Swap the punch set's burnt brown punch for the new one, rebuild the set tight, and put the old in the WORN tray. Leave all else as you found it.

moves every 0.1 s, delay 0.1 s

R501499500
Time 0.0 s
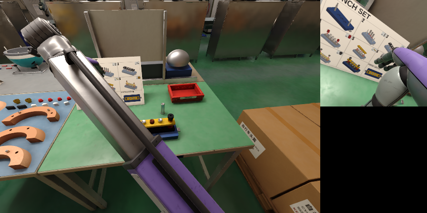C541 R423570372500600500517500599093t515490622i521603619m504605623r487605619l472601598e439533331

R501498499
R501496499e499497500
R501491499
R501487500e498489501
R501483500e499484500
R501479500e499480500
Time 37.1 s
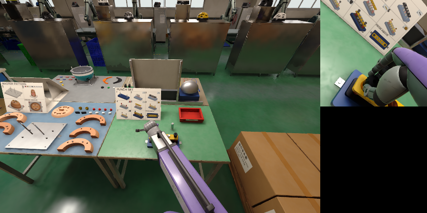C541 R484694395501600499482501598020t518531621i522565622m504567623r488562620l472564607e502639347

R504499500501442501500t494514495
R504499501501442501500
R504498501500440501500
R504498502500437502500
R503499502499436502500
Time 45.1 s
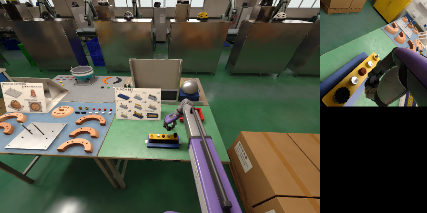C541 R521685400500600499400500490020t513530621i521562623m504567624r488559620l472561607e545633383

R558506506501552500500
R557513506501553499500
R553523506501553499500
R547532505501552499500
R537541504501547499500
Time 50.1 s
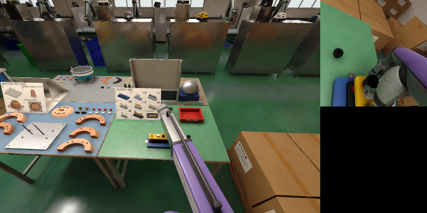C541 R530694394500600500581500442021t516530621i522565623m504566622r488560620l472562608e511641383

R501499499501488500500t502525490i498482496
R501499499501486500500t502528488i498482495
R500499498500483500500m501491497
R500499498500480500500m501492497
R500499498500477501500
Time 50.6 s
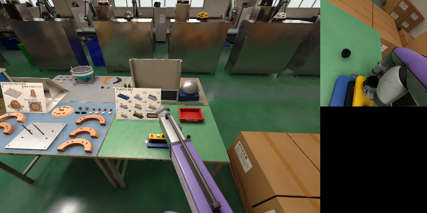C541 R530694394501600500592499462020t516530621i521564623m504566623r488560620l472561608e510641378

R500499498500475501500
R500499498500473500500
R500499498501472500500
R500499498501473500500
R500499498501476500500
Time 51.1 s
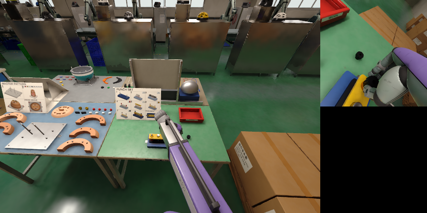C541 R529694395500600500600500503020t517530621i521564623m504565623r488560620l472561608e509640367

R501499498500484500500
R501499498
Rt500527488
hold
hold
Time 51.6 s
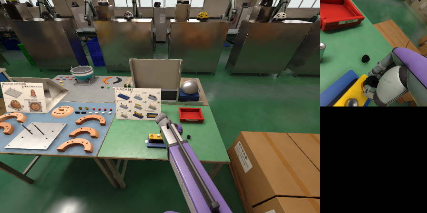C541 R529694394500600500598500521020t517530621i521564623m504566623r488560620l472561608e510640361

R501500498500481500500
R501500498500461500500t499526489
R501499497500445501500
R501500497500441501500t500525490i499485496
R501500496501438501500
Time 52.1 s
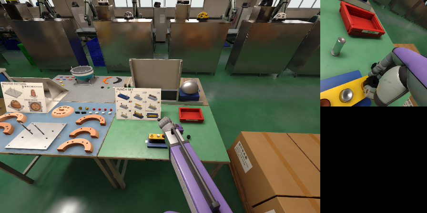C541 R529694394500600499568501573020t516530621i521563623m504566623r488560620l472561608e520640348

R502500497501437500500
R503499497501439501500
R503499498501443501500t499523490
R504500498501445501500
R504500499501444501500
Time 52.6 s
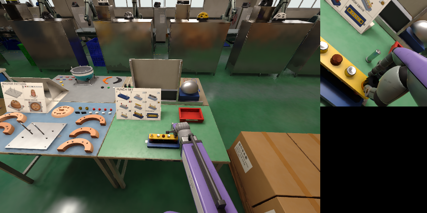C541 R528694393500600499487501599020t516530621i521564623m504566623r488560620l472561608e536639342

R504500500500442501500
R504499500500439501500
R503499501500437501500
R503500501500437501500
R503500502500437501500
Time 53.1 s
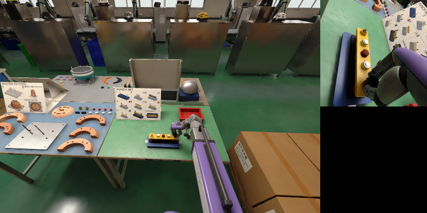C541 R529694393501600500410501544020t516530621i521564623m504566623r488560620l472561608e553640356

R503499502499437501500
R503499503499436501500
R502500503499437500500
R501499503499443500500t499512496i500492498m500495498
R500499503499454500500t500499500i500499500m500499500
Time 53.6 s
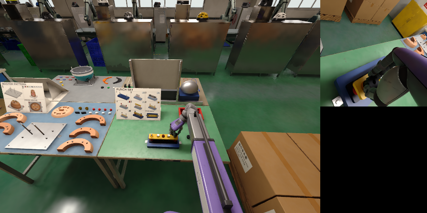C541 R530694393500600501416501446020t516530621i521564623m504566623r488560620l472561608e552640383

R500500502499479500500i500501500m500501500r500501500l500501500
R499500501499510500500t499499500
R500500500500537500500i499499500m500501500r500502500l500502500
R500499499500554500500t499499500i499500500m500501500r500502500l500502500
R500499498500560500500t499496500i499504500m500505500r500506500l500506500
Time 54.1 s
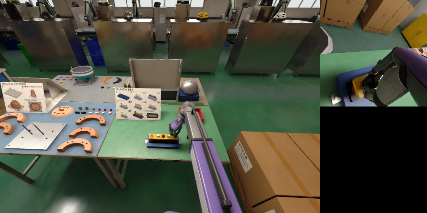C541 R530694393500600500415500447025t516528622i521567623m504568623r487561620l472563608e549641388

R500498499500563500500t499492500i500509499m500508500r500511500l500510500
R500498499501564501500t499492500i500509499r500512500l501510500
R500498499502564500500t499495500i500505499m500503500r500509500
R500499498502564500500t500499500i500501500l500505500
R499499499501564500500
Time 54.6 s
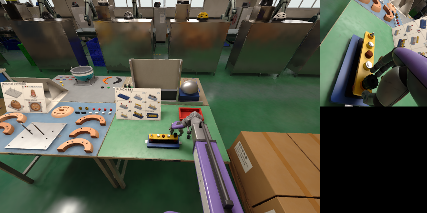C541 R529694393501600499411501545041t515520622i521576623m504575623r487575620l473575608e555640363

R499498499501562500500
R500498500502558500500
R500498500502556499500
R499499500501556499500
R499498500501555499500
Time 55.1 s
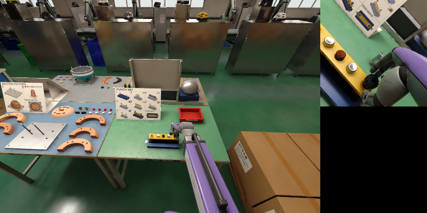C541 R529694393499600498497502600040t515520622i521575623m504575623r487575620l472577607e537639342

R500498501501558499500
R501498501501561498500
R502498502501563498500
R502498501500564498500
R502498501500563498500
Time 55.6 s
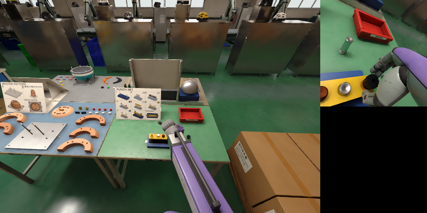C541 R529694394498600500576501565040t515520622i521575623m504575623r487575620l472577607e520640347

R502499500499564499500
R502499500499563499500
R502498500499562499500t500501500i500499500m500498500r500498500l500498500
R501498500498556499500t500505500i500495500m500495500r500494500l500495500
R501498499498545500500t500508500i500492500m500492500r500491500l500492500
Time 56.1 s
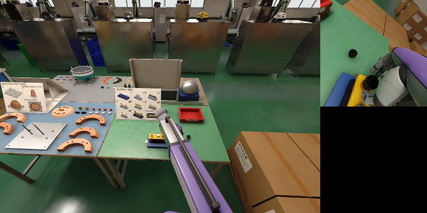C541 R530694394500600502595501468039t515521622i521575623m504574623r487574620l472576607e509640372

R502498499498528500500t500511500i500490500m500490500r500494500l500492500
R501498499499513500500t500505500i500495500m500494500r500494500l500493500
R501499499t500498500i500495500m500495500r500495500
Rt501508498i500495499m500498499r500494500l500495500
Rt502519494i500490498m500495498
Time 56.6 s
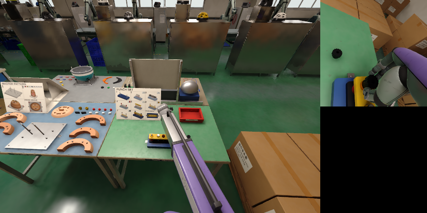C541 R530694394500600500579500439025t515526622i521566623m504565624r487564620l472565607e512640384

R500499499500491500500t503526490i500488497m500494497
R500499499500473500500t503522491
R501499499500455500500t503521493i499486497m501493498r500498500l500498500
R501499499500443500500t502519493i499486497
R500499499501438500500i499487497
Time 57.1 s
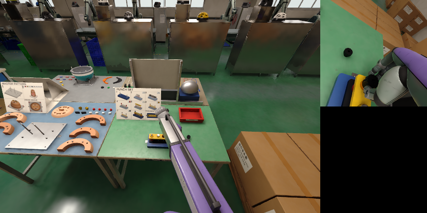C541 R530694394500600500596500474021t515529622i521566623m504565623r487560620l472561607e509640376

R500499499501436500500t502519493
R500499499501436500500i500488497m500494498
R500499499501436500500t501519494
R500499498501436500500
R500499498501436501500
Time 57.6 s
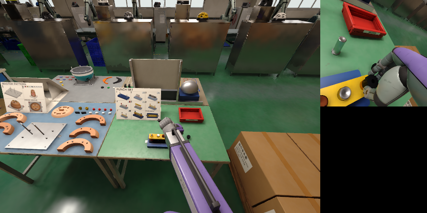C541 R529694394500600499572501569021t516529622i521566623m504564623r487559620l472560607e517640351

R500499498501437501500
R500499498501441501500
R501499498501443501500
R501499499501444501500t502517494
R501499499501443502500t502516494
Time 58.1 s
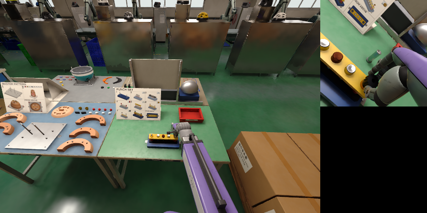C541 R529694393501600499482501598021t515530622i522567623m503565623r487559620l472560607e537639342

R501499499500440502500
R501499499500437502500
R501499499500436501500i499487497
R501499499500435501500
R501499499499436501500
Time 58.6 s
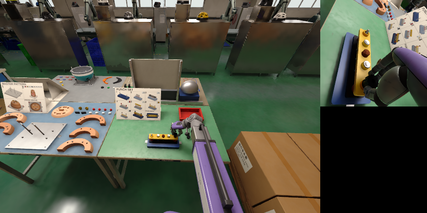C541 R529694393501600501404501528021t515529622i521566623m503565623r487559620l472560607e555640363

R502499499498436501500
R502499499498437500500
R502499499499438500500t502514495i499490498m501495498
R501499499499448500500t501505498i500496499m500498499
R501499499499463500500t500499500i500501500m500501500
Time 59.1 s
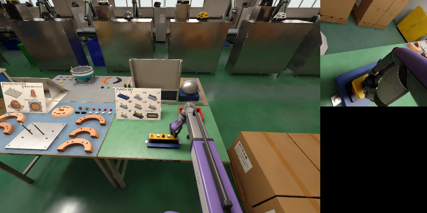C541 R530694393500600501420501440022t515529622i521566623m503565623r487559620l472560607e551640385

R501499499499492500500r500501500l500501500
R501499499499521500500i500501500m500501500r500502500l500502500
R500499498500545500500t500499500i500501500m500501500l500502500
R500499498500558500500t500498500i500503500m500503500r500503500l500503500
R499499498500564500500t501494500i500506500m500508500r500508500l500508500
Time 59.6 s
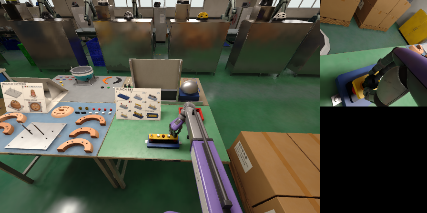C541 R529694393501600500412500453026t514526622i521568623m503567623r487561620l472562607e550640387

R500498499501565501500t500493500i500507500m500509500r500511500l500510500
R499498499501565501500t500495500m501506500r500512500l500512500
R500498499501564501500t500498500
R500498500501564500500
R500498500501564500500
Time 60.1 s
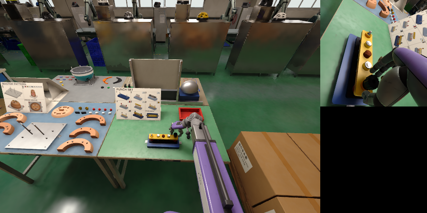C541 R529694393500600498415501552041t515520622i521575623m504576623r487575620l472576607e554640360

R499498500502561500500
R500498500502559500500
R500498500502557499500
R499498501502556499500
R499498502502557499500
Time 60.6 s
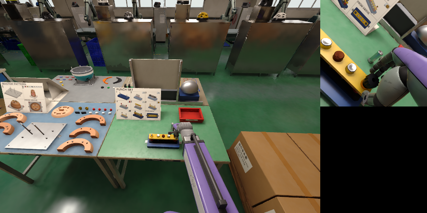C541 R529694393500600498495502600041t515520622i521575623m504576623r487575620l472577607e539639342

R500497502502559499500
R501497502501562499500
R501498502501564499500
R501498502501564499500
R502498501500564499500
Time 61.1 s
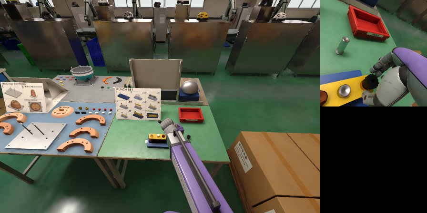C541 R529694394499600500581501559041t515520622i521575623m504576623r487575620l472577607e518639349

R502499500500564499500
R502499500499564499500
R501499500499560499500t500503500i500496500m500496499r500496500l500497500
R501498500499553500500t500507500i500492500m500492499r500492500l500493500
R501498500499539500500t500510500i500490500m500489500r500490500l500493500
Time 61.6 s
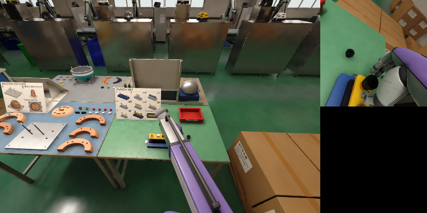C541 R530694394500600501590500455035t515522622i521572623m504572623r487572620l472574607e510640378

R501498499499522500500t500510500m500495500l500492500
R501499499t500504500i500494499m500496500r500495499l500494500
Rt501503499m500498499r500495500l500493500
Rt502510496i499492498m500496498
R501499500500499500500t502517494i499489498m500495498r500497500
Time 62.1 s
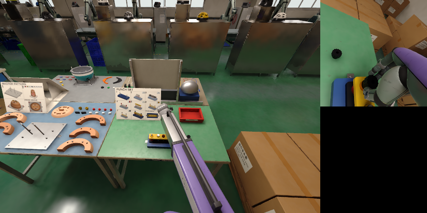C541 R530694394500600500579500439023t515527622i521566623m504566623r487562620l472563607e512640384

R500499500500485500500t502517494
R500499500501466500500t502517495i499488498m500495499r500498500l500499500
R500499499501448501500i499487497
R500499499500441501500m501494498
R499499498500437500500i500490498
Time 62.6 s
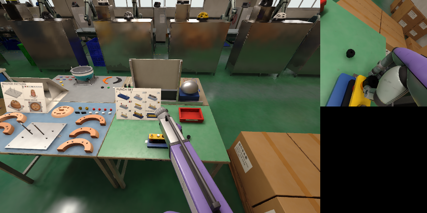C541 R530694394500600500598500481020t517529622i521564623m504566623r487559620l472561607e509640374

R499498498501436500500
R499498497501436500500t498516494
R500499497501436500500
R500499497501437500500
R501499497501436501500
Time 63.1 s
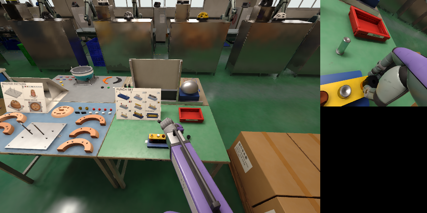C541 R529694394500600499565501576020t517530621i521563623m504566623r487559620l472561607e518639349

R501499497501439501500
R502498497501442501500
R502498497501444501500
R503499498501443502500
R503499498501442502500t498514495m500493498
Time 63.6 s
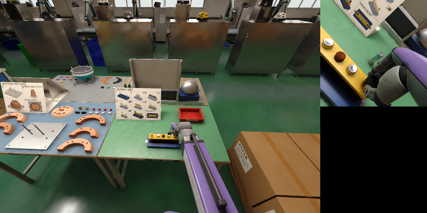C541 R528694393501600499474501597020t516530621i522564623m504566623r487559620l472561607e539639342

R503498499500440502500
R503498500500438501500
R503499500499436501500
R503499500499436501500
R503498501499436501500
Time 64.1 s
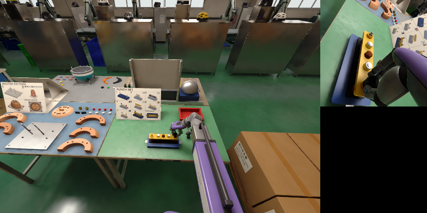C541 R529694393501600500402501520020t515530621i521563623m504566623r487559620l472561607e555640366

R503498501499436501500
R502499502499437501500
R501499502498442500500t499509497i499495499m501496499
R501498502498452500500t500502500i500499500m500499500
R500498501499472500500t500499500i500501500m500501500r500501500
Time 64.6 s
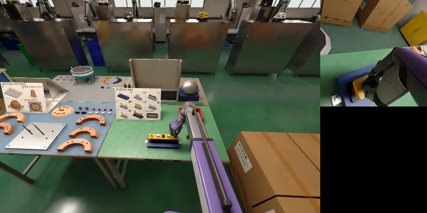C541 R530694393500600501423501436021t516529621i521563623m504566623r487559620l472561607e550640386

R500499500499504500500l500501500
R500499499500532500500t499499500i500501500m500501500r500502500l500502500
R500499499500551500500m500502500r500502500l500502500
R500499499500559500500t500496500i500503500m500504500r500505500l500505500
R499499499500563501500t500492499i499510499m500508499r500510500l500510500
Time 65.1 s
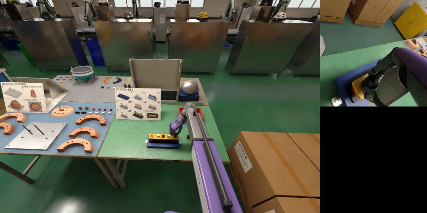C541 R529694393501600500405501470027t515526622i522567623m504569623r487562620l472564607e553640380

R500498498501564501500t500491500i499511499m500506500r500511500l500510500
R500498498501564501500t499496500i499507499r500511500l501507500
R500498499501563500500i500501500l501504500
R500499500501564500500l500503500
R499498500501563500500l500503500
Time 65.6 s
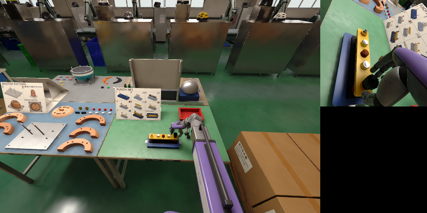C541 R529694393500600498420501560041t515519622i521576623m504575623r487576620l473575608e553639358

R499498499502559500500
R499498500502557499500r500499500
R499499500501555499500
R500498501501555499500
R500498501501558499500
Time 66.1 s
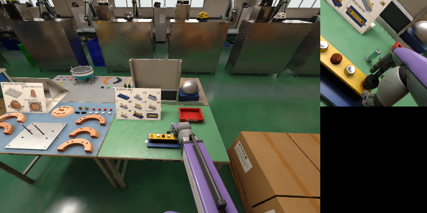C541 R529694393499600498503502600041t515520622i521575623m504575623r487575620l473577607e537639342

R501498502501560498500
R501498502501562498500
R502498501501564498500
R502498500500565499500
R502499500499564499500
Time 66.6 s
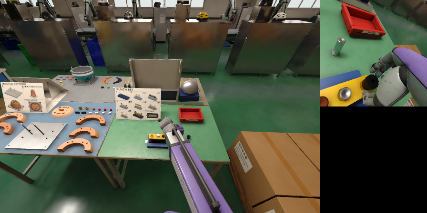C541 R529694394499600501586501552041t515520622i521575623m504575623r487575620l473577607e517639350

R502499500499564499500
R501499500499564499500i500499500m500499500r500498500l500499500
R501498500499557499500t500504501i500496500m500495500r500495500l500495501
R501498500498548500500t500507501i500492500m500492500r500491500l500492501
R502498499498531500500t500510500i500490500m500490500r500494500l500493500
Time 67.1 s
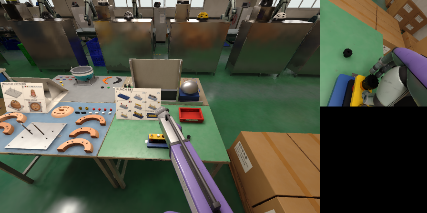C541 R529694394500600502590501457036t515521622i521573623m504572623r487572620l473574608e509640376

R501499499498515500500t500505500i500495500m500494500r500493499l500497500
R501499499t500505500i500495500m500495500l500499500
R501499499500501500500t501505498m500498499r500494500l500496500
Rt501512496i499493498m500497498l500492500
Rt502518493i499490497m501495497r500497500
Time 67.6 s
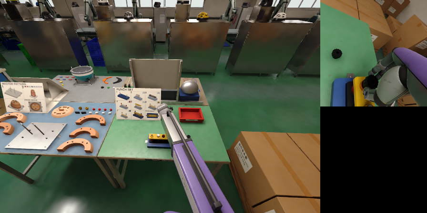C541 R530694394500600500579500439024t515527622i521566623m504565623r487562619l473567608e512640384

R501499499500494500500i499491498
R500499499500477500500t501512497i500492499m501495499r500498500l500498500
R500498499500458500500m500495499
R500498499500445500500t500513496i500491498
R500499499500439500500t500515495i499490498m500494498
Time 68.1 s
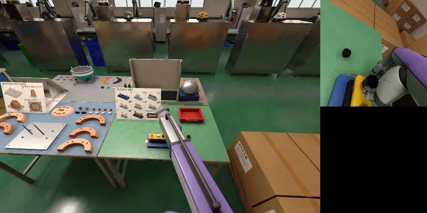C541 R530694394500600500595500470022t516528622i521565623m504565623r487559620l472561608e510640377

R499499499501437500500t501517494
R499499498501436500500t501518494
R500499498501437500500
R500499498501436500500t500517494m501494498
R500499497501437501500
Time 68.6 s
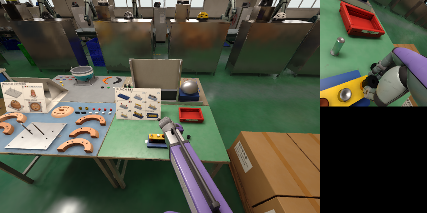C541 R529694394500600499567501574021t516529622i521564623m504565623r487559620l472561608e520639347

R500499497501438501500
R501499497501440501500
R501499498501442501500
R502499498501444501500
R502499498500443501500
